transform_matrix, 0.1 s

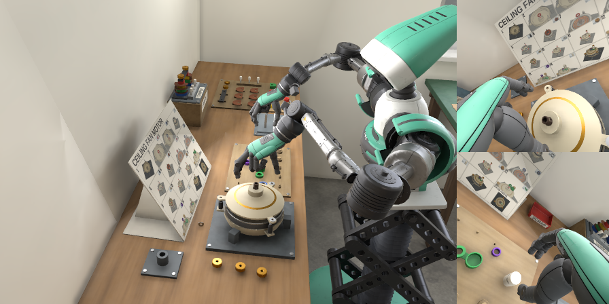R 448 -215 151, 0 1 -100, 100 1 0, 52, tips 15 14 124, 24 80 125, 7 80 125, -10 40 66, -22 39 60. L 461 183 194, 1 0 -100, -97 -24 -1, 96, tips 15 12 123, 24 -106 124, 6 -107 125, -10 -40 66, -22 -39 60. Base. Camera 456 1283 926, 7 -85 -52, -99 -10 3
right matrix: -0.013 1.000 0.000 0.448 1.000 0.013 0.008 -0.215 0.008 0.000 -1.000 0.151; gripper: 0.052; thumb: 0.015 0.014 0.124; index: 0.024 0.080 0.125; middle: 0.007 0.080 0.125; ring: -0.010 0.040 0.066; little: -0.022 0.039 0.060
left matrix: 0.237 -0.971 0.009 0.461 -0.971 -0.237 0.000 0.183 0.002 -0.008 -1.000 0.194; gripper: 0.096; thumb: 0.015 0.012 0.123; index: 0.024 -0.106 0.124; middle: 0.006 -0.107 0.125; ring: -0.010 -0.040 0.066; little: -0.022 -0.039 0.060
base: 0.000 0.000 0.000

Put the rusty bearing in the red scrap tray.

right matrix: -0.012 1.000 0.000 0.448 1.000 0.012 0.008 -0.215 0.008 0.000 -1.000 0.150; little: -0.021 0.039 0.060
left matrix: 0.237 -0.971 0.007 0.461 -0.971 -0.237 0.000 0.184 0.002 -0.007 -1.000 0.169; gripper: 0.081; thumb: 0.015 -0.003 0.124; index: 0.024 -0.096 0.125; middle: 0.006 -0.096 0.125; little: -0.021 -0.039 0.060
